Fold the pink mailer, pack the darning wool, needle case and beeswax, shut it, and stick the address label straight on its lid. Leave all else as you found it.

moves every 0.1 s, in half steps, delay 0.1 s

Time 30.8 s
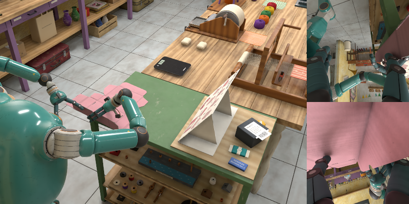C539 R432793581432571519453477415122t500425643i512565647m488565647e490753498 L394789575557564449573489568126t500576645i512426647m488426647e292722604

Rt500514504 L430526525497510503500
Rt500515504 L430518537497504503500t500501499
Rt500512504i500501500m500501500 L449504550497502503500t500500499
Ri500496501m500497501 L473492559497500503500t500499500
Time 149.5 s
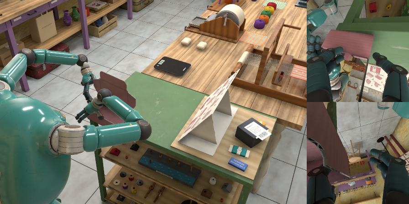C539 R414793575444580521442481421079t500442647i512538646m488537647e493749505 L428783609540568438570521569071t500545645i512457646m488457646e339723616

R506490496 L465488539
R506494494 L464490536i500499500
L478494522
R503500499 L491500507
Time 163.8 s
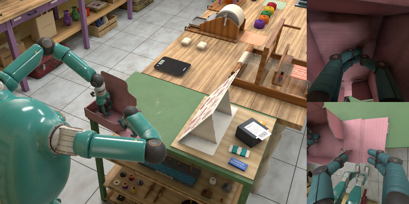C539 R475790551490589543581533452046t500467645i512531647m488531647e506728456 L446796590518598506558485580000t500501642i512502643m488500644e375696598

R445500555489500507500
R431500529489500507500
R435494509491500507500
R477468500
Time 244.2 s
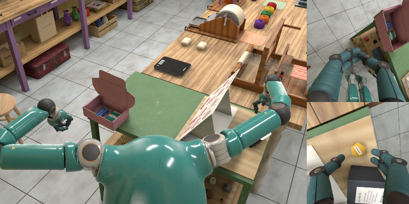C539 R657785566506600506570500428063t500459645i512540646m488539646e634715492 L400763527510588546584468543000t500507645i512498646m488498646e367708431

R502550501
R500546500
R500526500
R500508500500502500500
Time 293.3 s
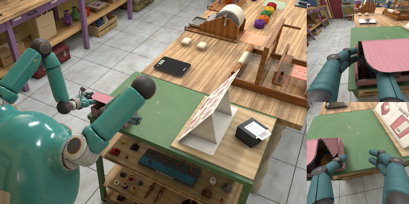C539 R482769551550564558575501434052t500465645i512534647m488534646e497678487 L430771594553533578581507442000t500508645i512494646m488494646e378683569

R504476508488526523500e501482479
R504476508488526523500e497484484
R506476508488526523500
R506474508488526523500
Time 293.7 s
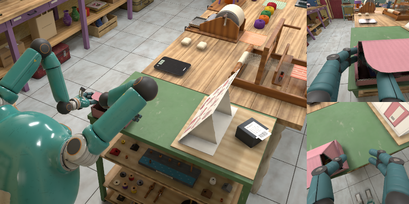C539 R483764552547578541558507419052t500465645i512534647m488534646e497674483 L430771594553534578581507442000t500508645i512494646m488494646e378683569

R506478508488526523500
R506478508488528523500
R506478508488526523500 Lt500480489i500517492m500513494
R506478508488526523500
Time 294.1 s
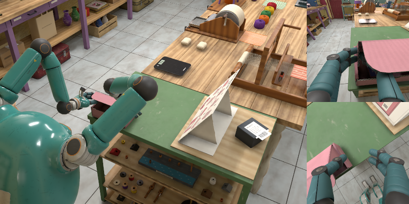C539 R484759553540588526542508410052t500465645i512534647m488534646e497674482 L430771594553534578582507442000t500508645i512494646m488494646e378683569

R504478508488526523500
R501480509490526524500
R499482510490526524500
R496484511488526523500
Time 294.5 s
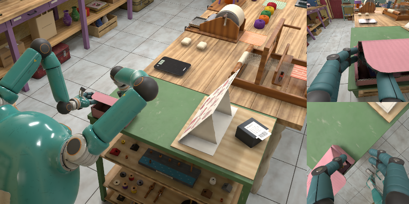C539 R484755555527595513522507403052t500465645i512534647m488534646e497675483 L430771594553534578581507442000t500508645i512494646m488494646e378683569

R493484514488526523500
R488486517488526523500
R486488516488526523500e488510528
R481490517488526523500
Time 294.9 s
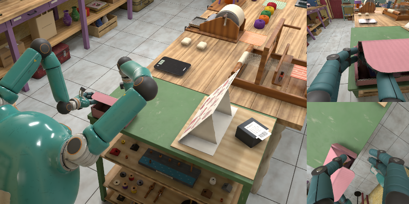C539 R482752557511599500502500400052t500465645i512534647m488534646e496678488 L430771594553534578582507442000t500508645i512494646m488494646e378683569

R479490518488526523500
R476492519490526524500
R476494519490526524500
R476494521488526523500
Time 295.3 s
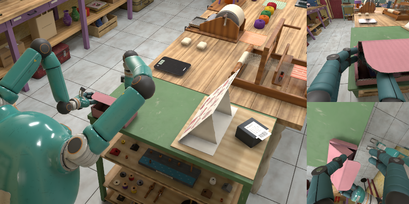C539 R477750561492599491483490402052t500465645i512534647m488534646e494682494 L430771594553534578581507442000t500508645i512494646m488494646e378683569

R476494519488524521500
R485496512494514513500
hold
hold
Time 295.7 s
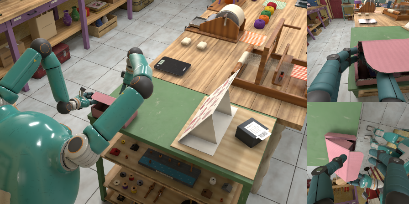C539 R473749564478597487472481406052t500465645i512534647m488534646e493685498 L430771594553534578581507442000t500508645i512494646m488494646e378683569

R500502500500500500500
hold
hold
hold
R502502501
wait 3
R486498510494512511500
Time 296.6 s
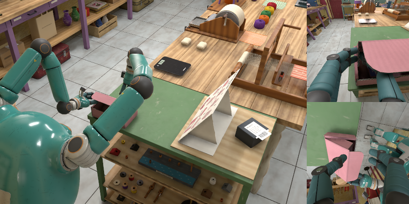C539 R473749564478597487472481406052t500465645i512534647m488534646e493685498 L430771594553534578581507442000t500508645i512494646m488494646e378683569

R473498522489522519500
R462504536488526523500
R453510545490526524500
R442524556491522520500
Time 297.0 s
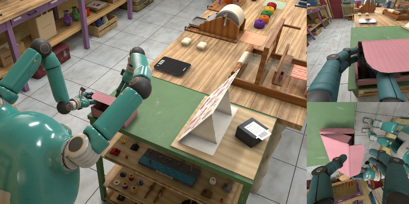C539 R466749570463592485461470413052t500465645i512534647m488534646e490691505 L430771594552534578582507442000t500508645i512494646m488494646e378683569

R439534561493516514500
R448542535
R464540500499504504500
R483524488
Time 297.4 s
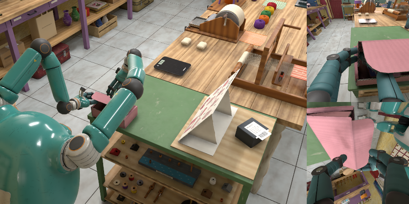C539 R455757579454587485456463419052t500465645i512534647m488534646e484699512 L430771594553534578581506442000t500508645i512494646m488494646e378683569

hold
hold
hold
Lt500485492i500513494m500509496
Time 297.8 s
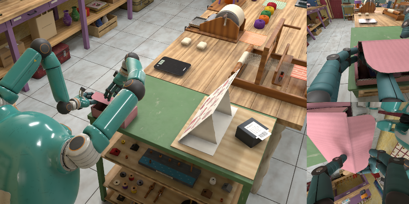C539 R453759577453587486455462419052t500465645i512534647m488534646e485699512 L430771594553534578582507442000t500508645i512494646m488494646e378683569

Lt500495498i500505498m500503499
Lt500501500i500499500m500499500
Lt500502500i500498500m500498500
Lt500503500i500497500m500497500
Lt500504500i500496500m500496500
Lt500512500i500487500m500487500
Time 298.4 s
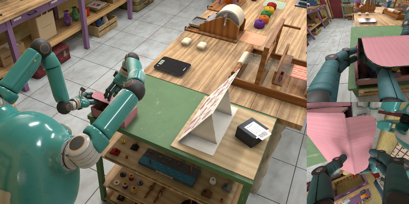C539 R453759578453587486455462419053t500464645i512534647m488534646e485699512 L430772594552534578581507442005t500512645i512490647m488491646e378683569

R500500500 Lt500515500i500483500m500483500
hold
hold
Lt500503500
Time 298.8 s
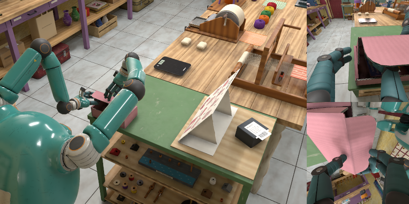C539 R453758578453587486455462419053t500464645i512534647m488534646e485699512 L430772594552534578581507442034t500526646i512475647m488475646e378683569

Li500499500
Rt500500501
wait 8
Rt500500499
L499500497
L490500480495498502500
L479502463492496504500
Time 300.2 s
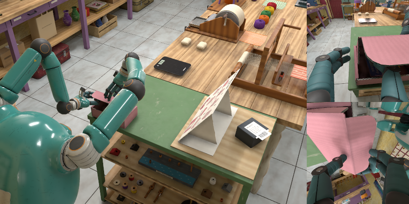C539 R453759578453587486455462419053t500464645i512534647m488534646e485699512 L429772592552536578582507443037t500528646i512474647m488474646e378683569

L476502460492494504500
L474502470492494504500
L462502493490494505500
L450500517487492506500e430488531
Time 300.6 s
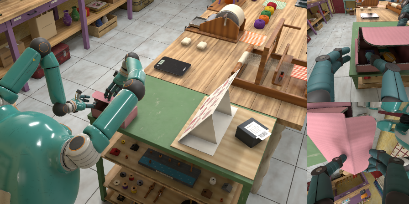C539 R453758578453587486455462419053t500464645i512534647m488534646e485699512 L423772586547542577584505446037t500528646i512474647m488474646e376681569

Rt500501501 L442498533480490508500e385490545
L443496542473492510500e357488540
L467494546470500509500e354490526
L496488547466510505500e363492510
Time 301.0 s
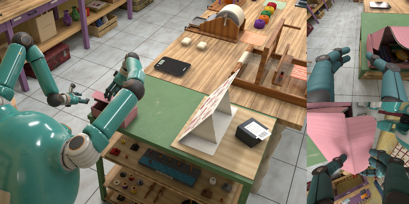C539 R453758578453587486455463419052t500465646i512534647m488534646e485698512 L412772595540558571586502449037t500528646i512474647m488474646e349679577

L511484548465514505500e384496500
L513484547465514505500e415498494
L516486546465514505500e449498493
L520488545466514505500e479496495
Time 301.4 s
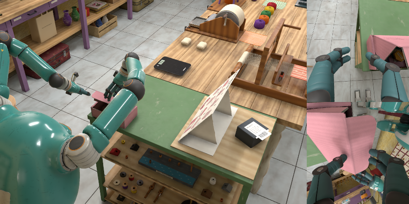C539 R453759578453587486455463419052t500465646i512534647m488534646e485699512 L414770605543576549581491442037t500528646i512474647m488474646e330678577

L525490545472514503500e501496498
Rt500500499 L528498541473512504500e521508507
L534496543476510502500e517528519
L546500550473510504500e524558536
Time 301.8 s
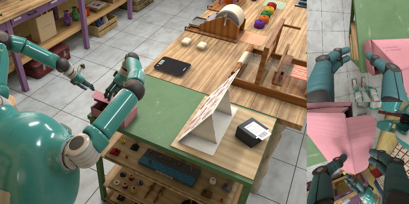C539 R453758577453587486455463419053t500464645i512534647m488534646e485699512 L422768616544585527576480438037t500528646i512474647m488474646e332680578

Re498496499 L558506560471512505500
L570508556471514505500
Rt500499500 L574504544474512502500
L571514533474510502500
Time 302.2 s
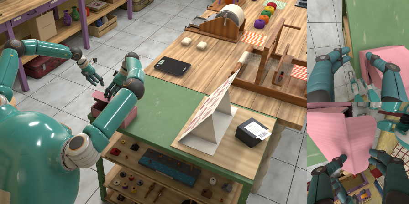C539 R453758578453587486455463419053t500464645i512534647m488534646e485698512 L436770625543590504571469437037t500528646i512474647m488474646e346697586

Rt500499501 L577518510478508501500
Rt500500501 L587526481483508500500
L591530457487506502500
L587532445491504501500
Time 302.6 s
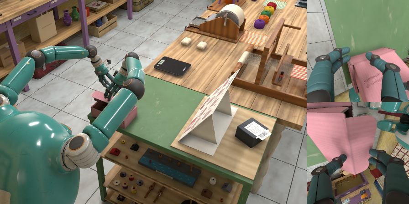C539 R453758578453587486455463419053t500464646i512534647m488534646e485698512 L452775621541590490569462438037t500528646i512474647m488474646e367710584

L568540443494502500500
L549550449496500501500
L522560461
Rt500501500 L501560473
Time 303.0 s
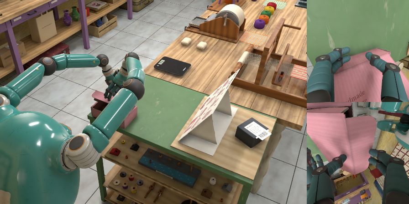C539 R453758578453587486455463419053t500464646i512534647m488534646e485698512 L463787609540590486568460439037t500528646i512474647m488474646e376716581

L493540485
L496516494
hold
hold
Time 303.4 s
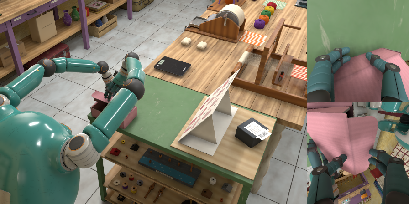C539 R453758578453587486455463419053t500464646i512534647m488534646e485698512 L462790608541590487568460439037t500528646i512474647m488474646e374718582

R501514503513502494500 L498500499498502499500
R501528504524504485500 L498500499498504499500
R500530500531504483500 L500500500
R499530497533502484500
